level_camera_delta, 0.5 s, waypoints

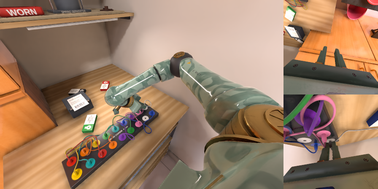R 8 446 413, 57 71 41, -58 0 82, 10. L -455 173 22, -33 87 37, -74 0 -67, 26. Base. Head -42 41. Camera 495, 0 66 75, 100 0 0

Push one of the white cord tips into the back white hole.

R502510501499500500490 L500500501499500500500 B500500500 E505501
